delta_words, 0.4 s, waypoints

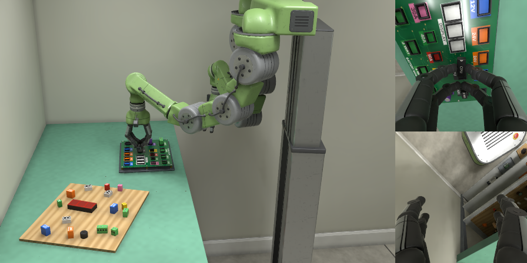R 99 762 2022, 0 100 0, -54 0 -84, 126, tips 18 -74 147, 18 74 147, -18 74 147, -18 -74 147. L -220 743 1752, 1 100 9, -100 1 2, 11, tips 18 13 146, 18 -14 146, -18 -7 143, -18 7 143. Base. Camera 805, 1 37 93, 100 -2 0

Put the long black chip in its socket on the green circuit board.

R right 0 L left 1 down 14 away 29 ccw 9 close 11t500497499i500503499m500495502r500504501 B500500500
